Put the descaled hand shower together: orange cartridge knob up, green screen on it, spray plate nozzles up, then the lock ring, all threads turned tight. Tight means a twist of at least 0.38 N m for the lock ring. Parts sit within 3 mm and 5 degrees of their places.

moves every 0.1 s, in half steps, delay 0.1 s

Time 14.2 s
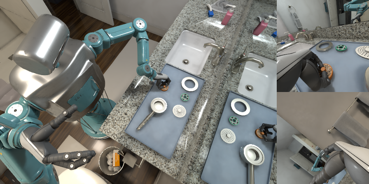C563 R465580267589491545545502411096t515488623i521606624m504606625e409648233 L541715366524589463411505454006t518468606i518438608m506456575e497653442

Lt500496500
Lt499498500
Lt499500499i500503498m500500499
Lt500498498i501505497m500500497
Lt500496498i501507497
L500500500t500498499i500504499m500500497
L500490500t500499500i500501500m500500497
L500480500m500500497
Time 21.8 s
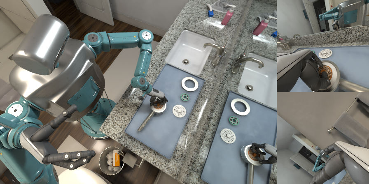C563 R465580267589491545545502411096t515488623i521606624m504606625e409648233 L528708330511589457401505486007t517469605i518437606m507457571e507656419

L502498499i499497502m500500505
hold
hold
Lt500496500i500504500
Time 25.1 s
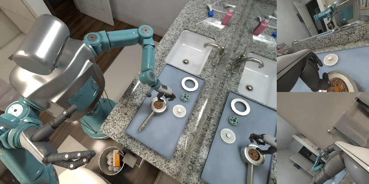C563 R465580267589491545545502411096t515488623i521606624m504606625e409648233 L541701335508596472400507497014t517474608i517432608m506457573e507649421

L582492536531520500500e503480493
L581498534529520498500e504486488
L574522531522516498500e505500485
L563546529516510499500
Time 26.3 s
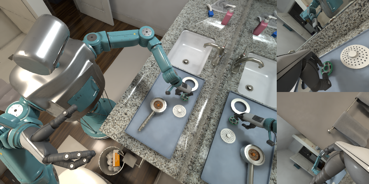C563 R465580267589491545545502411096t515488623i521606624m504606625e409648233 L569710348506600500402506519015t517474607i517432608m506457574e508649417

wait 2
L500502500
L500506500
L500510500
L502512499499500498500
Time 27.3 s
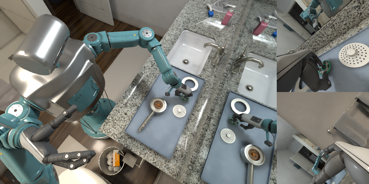C563 R465580267589491545545502411096t515488623i521606624m504606625e409648233 L569713348507600499402507519015t517474607i517432608m506457574e508650416

L500510500
L500510500
L500512500
L500512500
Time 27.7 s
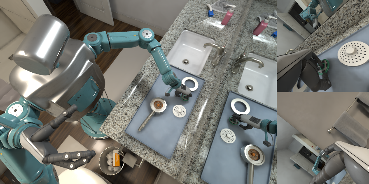C563 R465580267589491545545502411096t515488623i521606624m504606625e409648233 L569715348507600499402507518015t517474607i517432608m506457574e508651416

L500508500
L500506500
L500504500
L500504500
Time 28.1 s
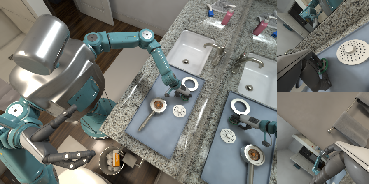C563 R465580267589491545545502411096t515488623i521606624m504606625e409648233 L569717348507600499402507518014t517474607i517432608m506457574e508652416

L500506500
L500506500
L500500500
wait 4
Li500499501
hold
hold
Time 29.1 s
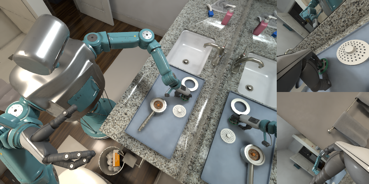C563 R465580267589491545545502411096t515488623i521606624m504606625e409648233 L569717348507600499402507518015t517474607i517432608m506457574e508652416

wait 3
Li500500499
hold
L500500500t500495500i500505500
hold
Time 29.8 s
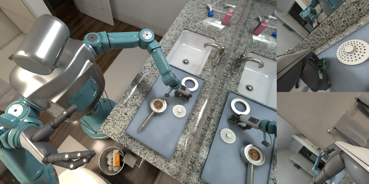C563 R465580267589491545545502411096t515488623i521606624m504606625e409648233 L569717348507600499402507518015t517474607i517432608m506456574e508652416

L500498500i500505500
Li501505500
Lt500499500i501505500
Lt500503499i500501499
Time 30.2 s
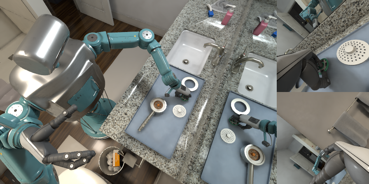C563 R465580267589491545545502411096t515488623i521606624m504606625e409648233 L569717348507600499402507518007t517469607i518437608m506457574e508652416

Lt500500498i500502498m500500499
Lt500498498i500502498m500500497
L500496500i500503499
L500488500t500499500m500500497
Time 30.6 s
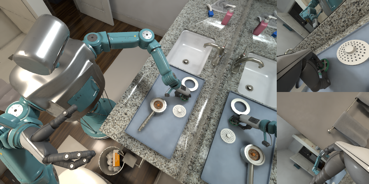C563 R465580267589491545545502411096t515488623i521606624m504606625e409648233 L569717348507600499402507518008t517470605i518439607m506456573e508652416

L500476500m500500497
L500464500m500500497
L497452499
L488442496500502500500
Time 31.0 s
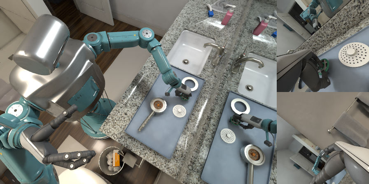C563 R465580267589491545545502411096t515488623i521606624m504606625e409648233 L569712348507600499402507518007t518470606i518439608m506456569e508651417

L470446490500506500500
L443466481500510500500
L422486474500514500500
L414496472500516500500e495492515
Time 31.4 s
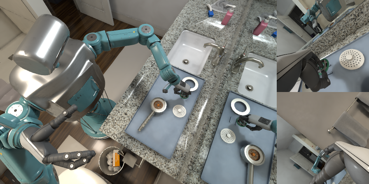C563 R465580267589491545545502411096t515488623i521606624m504606625e409648233 L563702346507600499403507522007t518470606i518439608m506456568e507647420

L413500470500516500500
L413500470499516503500
L414502472499516503500
L415502471500516500500m500500499
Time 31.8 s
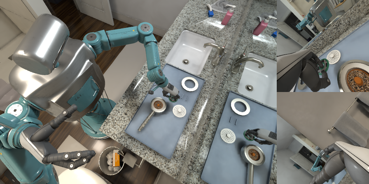C563 R465580267589491545545502411096t515488623i521606624m504606625e409648233 L544702340507600498406508534007t518470606i518439608m506456568e507646422

L422504474500514500500
L437510478501512502500e505500485
L454518484
L470522490
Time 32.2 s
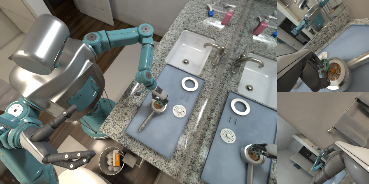C563 R465580267589491545545502411096t515488623i521606624m504606625e409648233 L528703335507600497410508543007t518470606i518439608m507456567e507647420

L482522495
L491514496
L494508499
L497504499
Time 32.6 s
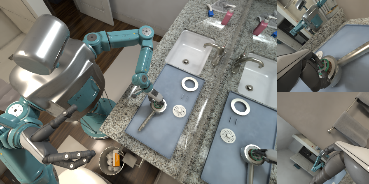C563 R465580267589491545545502411096t515488623i521606624m504606625e409648233 L524707333507600497410507544007t518470606i518439608m507456567e508649418

hold
L500502500
hold
hold
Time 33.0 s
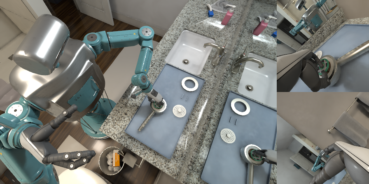C563 R465580267589491545545502411096t515488623i521606624m504606625e409648233 L523707333507600497410507544007t518470606i518439608m507456567e508649418

hold
L502500499501502502500
L503502501503502508500
L504504502506500513500
L501504502507500515500
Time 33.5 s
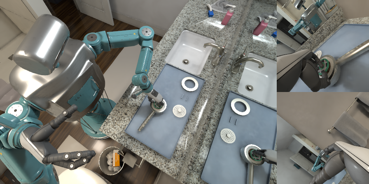C563 R465580267589491545545502411096t515488623i521606624m504606625e409648233 L523708333504600498411505544007t518470606i518439608m507456567e508649418

L500504500506500513500
L500506500
L502506499
L503504498
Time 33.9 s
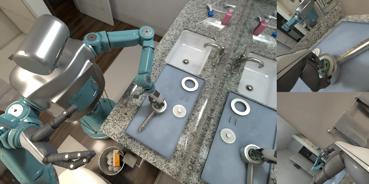C563 R465580267589491545545502411096t515488623i521606624m504606625e409648233 L523709334496600502410495544007t518470606i518439608m507456567e508649417

L505502497
L503502498
L502502499
hold
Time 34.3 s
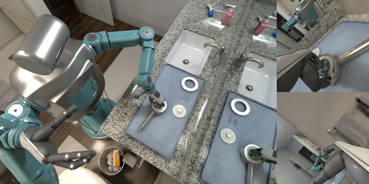C563 R465580267589491545545502411096t515488623i521606624m504606625e409648233 L524709333496600502410495544007t518470606i518439608m507456567e508649416

Lt500498499i501504498m500499499
hold
hold
Lt500499499i500502499
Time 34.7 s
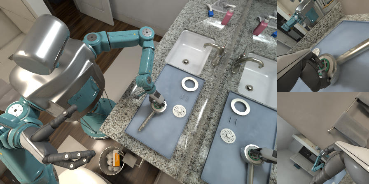C563 R465580267589491545545502411096t515488623i521606624m504606625e409648233 L524709333496600502410495544007t518470606i518439608m506456567e508649416

Lt500500499i500501500
Lt500501500i500499500
Lt500502500i500498500
Lt500503500i500497500
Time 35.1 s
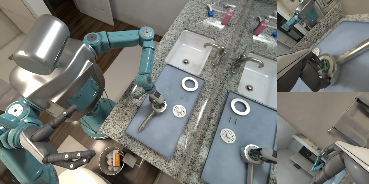C563 R465580267589491545545502411096t515488623i521606624m504606625e409648233 L524709333496600502410496544008t518470606i518439608m506455566e508649416

Lt499504500i499495500m500501504
Lt499502500m500501505
Lt500501500m500500505
Li500499500m500500504
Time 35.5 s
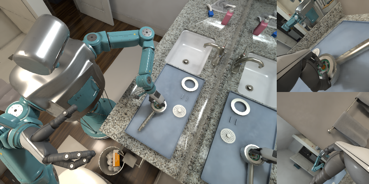C563 R465580267589491545545502411096t515488623i521606624m504606625e409648233 L524709333496600502410496544014t517474606i517434608m507456570e508649416

hold
L500498500
L500496500
L500484500m500500501
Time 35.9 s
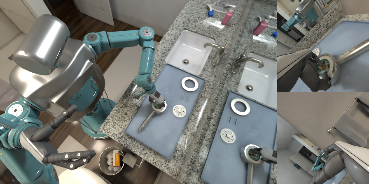C563 R465580267589491545545502411096t515488623i521606624m504606625e409648233 L524709333496600502410496544014t517474606i517433608m506457574e508649416

L502466499
L509456499497494499500
L524462497490486499500
L536476494483478499500e499492503
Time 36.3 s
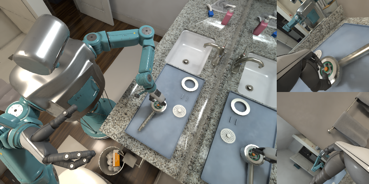C563 R465580267589491545545502411096t515488623i521606624m504606625e409648233 L525703333496600501410496543014t517474606i517433608m506457574e508647417

L544490491480474498500
L546496490477472498500
L546498490477470498500
L549496491477470498500
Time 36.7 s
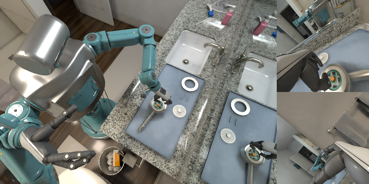C563 R465580267589491545545502411096t515488623i521606624m504606625e409648233 L533700330498599487404501527014t517474606i517433608m506457574e508647417

L547496489477470498500
L547498489477470498500
L545498488476470496500
L546500490476470496500
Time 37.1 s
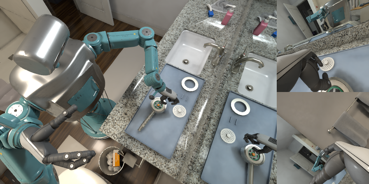C563 R465580267589491545545502411096t515488623i521606624m504606625e409648233 L543699328503596471400505504014t517474606i517433608m506457574e508650416

L547502489477472498500e502510485
L551514487480474498500e502512477
L554538485485478498500e502522470
L547554489489486498500
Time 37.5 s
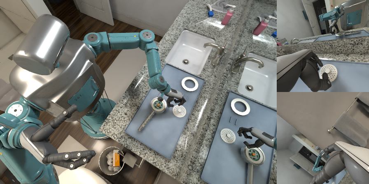C563 R465580267589491545545502411096t515488623i521606624m504606625e409648233 L554700324512590457402505483014t517474606i517433608m506457574e508653412

L532548491
L518530495499498498500
L509518499
L503512498
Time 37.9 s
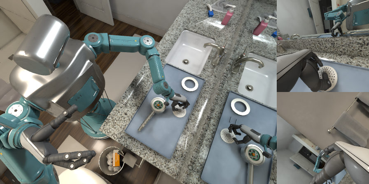C563 R465580267589491545545502411096t515488623i521606624m504606625e409648233 L562709322516587454403505476014t517474606i517433608m506457574e508658408

hold
L502502499
hold
hold
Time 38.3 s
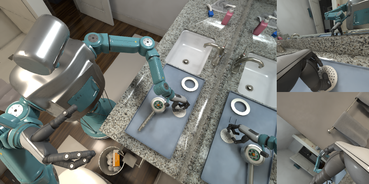C563 R465580267589491545545502411096t515488623i521606624m504606625e409648233 L562711322516587454403505476014t517474606i517433608m506457574e508659407

Lt500502500i500498499
L498504501t500503500i500497499
L498510501i500497500
L501512502
L501512502
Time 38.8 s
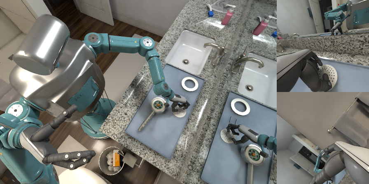C563 R465580267589491545545502411096t515488623i521606624m504606625e409648233 L562712322516587454403505476018t517477606i517430607m506457574e508659407

L500512500
L500512500
L500512500
L500512500
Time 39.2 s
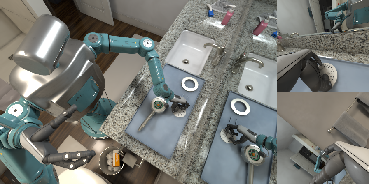C563 R465580267589491545545502411096t515488623i521606624m504606625e409648233 L562714322516587454403505476019t517477606i517430608m506457574e508660407

L500510500
L500506500
L500506500
L500506500
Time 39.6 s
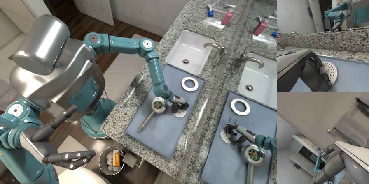C563 R465580267589491545545502411096t515488623i521606624m504606625e409648233 L562716322516587454403505476019t517477606i517430608m506457574e508661407

L500508500
L498510501
L500500500t499500501
hold
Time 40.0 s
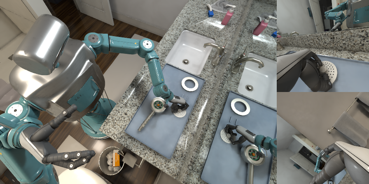C563 R465580267589491545545502411096t515488623i521606624m504606625e409648233 L562717322516587454403505476018t518476605i517430608m506457574e507662407

hold
Lt499500501
hold
hold
L500504500t498501500
L500506500
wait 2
Lt500496500i500505500
hold
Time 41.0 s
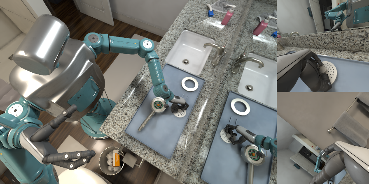C563 R465580267589491545545502411096t515488623i521606624m504606625e409648233 L562716322516587454403505476018t517476606i517430608m506457574e508662406

Li500505500
L501504502t500497500i500505500
Li501505500
Lt500498501i500499500
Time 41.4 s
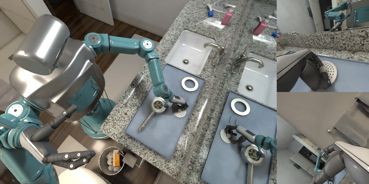C563 R465580267589491545545502411096t515488623i521606624m504606625e409648233 L562717322516587454403505476011t518472606i518436608m507457574e508662407

Lt500497501
Lt499500500i500503499
Lt500499499i501506498m500500498
Lt500497498i501508497m500500497
L500498500m500500497
L500490500t500495498m500500497
L500478500t500496498i501506498m500500497
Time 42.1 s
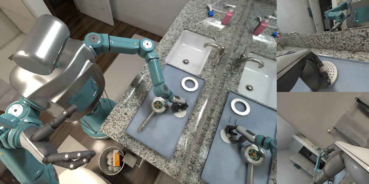C563 R465580267589491545545502411096t515488623i521606624m504606625e409648233 L562717322516587454403505476009t518471606i518436608m507456572e508662407

L500470500t500498499i501504499m500500497
L498458501m500500497
L496444500m500500497
L479444504500502500500
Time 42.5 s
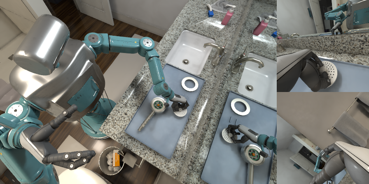C563 R465580267589491545545502411096t515488623i521606624m504606625e409648233 L562711322516587454403505476009t518471607i518437608m507456568e508660408

L454458510500504500500e499478529
L432478517500506500500e496484535
L421490517500506500500m500500501
L416498517500506500500m500499500
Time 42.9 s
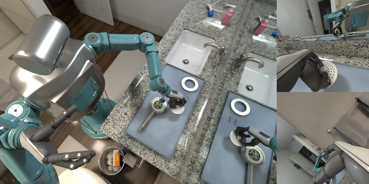C563 R465580267589491545545502411096t515488623i521606624m504606625e409648233 L553702324515587454403506478009t518471607i518437608m507456566e508655413

L415502518501508502500t499497498i500505498m500499499
L424504517501508502500t500496498m500499498
L434510516i501506497m500500498e494502520
L453514511498502501500m500500498e496502512
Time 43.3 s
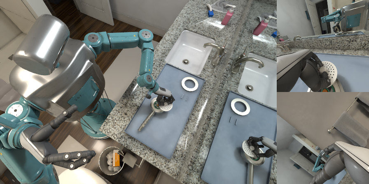C563 R465580267589491545545502411096t515488623i521606624m504606625e409648233 L536702328513587453402506483010t518471607i518437608m507455565e506656420

L468518506t500498498i501504498m500500499
L481518503m500500501
L489512502501502502500m500500502
L494508502t499499499
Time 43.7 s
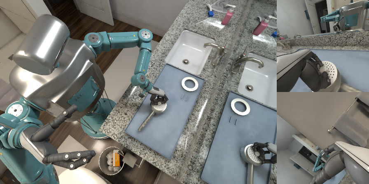C563 R465580267589491545545502411096t515488623i521606624m504606625e409648233 L529705330512587452401505484010t518471607i518437608m507455564e506657421

Lm500500502
hold
hold
L500500500497500499500
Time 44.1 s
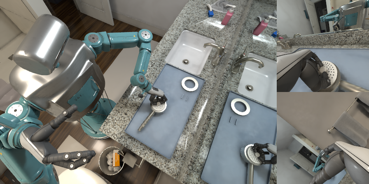C563 R465580267589491545545502411096t515488623i521606624m504606625e409648233 L528706330511587453401505485010t518471607i518437608m507456566e505658422

L499504498492500498500
L499506498490500499500
L500506500493500500500
L499504503
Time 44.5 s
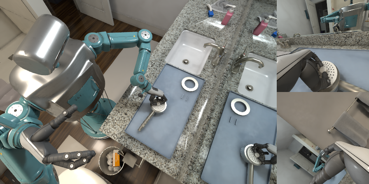C563 R465580267589491545545502411096t515488623i521606624m504606625e409648233 L528706330512585449401505485010t518471607i518437608m507455567e505659423

L500504504499500498500
L499502506
L499502506
L499502503503500501500
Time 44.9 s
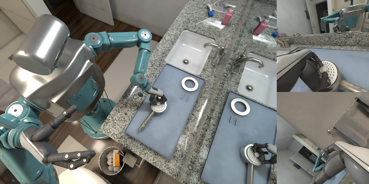C563 R465580267589491545545502411096t515488623i521606624m504606625e409648233 L528707331512584447401505485010t518471607i518437608m507455567e504659424

L500504500508500502500
L500504500508500502500
L500504500507500500500
L500504500
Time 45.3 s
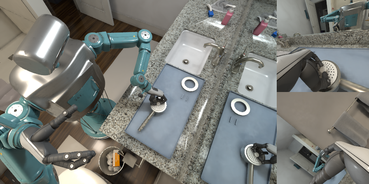C563 R465580267589491545545502411096t515488623i521606624m504606625e409648233 L528708331512586451401505485010t518471606i518437608m507455567e505659423

L500506500
L500508500t500498499i500504499
L500500500
Li501505498m500500499
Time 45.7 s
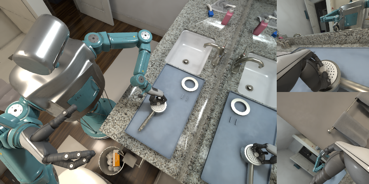C563 R465580267589491545545502411096t515488623i521606624m504606625e409648233 L527708331512587452401505485010t518471606i518436608m507455567e505659422

Lt500497499i501505498m500500498
hold
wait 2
L500496500t499499499i500504499
L500490500m500500501
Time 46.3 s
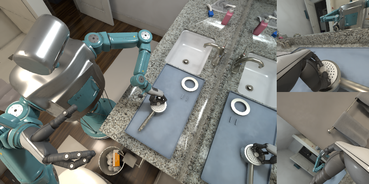C563 R465580267589491545545502411096t515488623i521606624m504606625e409648233 L528708331512587452401505485010t518471607i518437608m507455565e505659422

L500488500
L500490500501498502500i501503498
L500492500
hold
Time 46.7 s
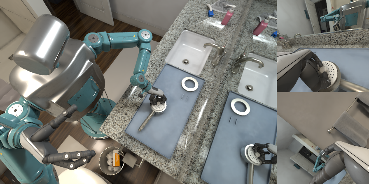C563 R465580267589491545545502411096t515488623i521606624m504606625e409648233 L527706331512587453401505484010t518471607i518437608m507455566e505658422

hold
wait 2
L501500497498500501500
L504504495492500503500
L504506495490500504500
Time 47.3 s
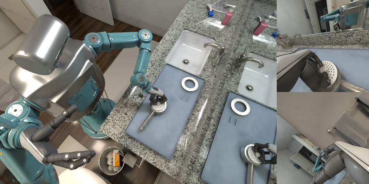C563 R465580267589491545545502411096t515488623i521606624m504606625e409648233 L528706331511587452401504484010t518471607i518437608m507455566e505658422

L502508499494500502500
L501506502
L499504503
L499502506
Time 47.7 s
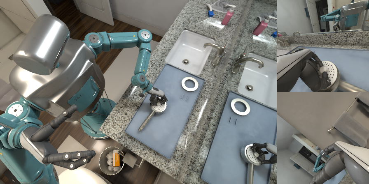C563 R465580267589491545545502411096t515488623i521606624m504606625e409648233 L528707330510585449401502484010t518471607i518437608m507455566e505659423

L499502506
L500502504503500501500
L501502502506500501500
L500502500508500502500
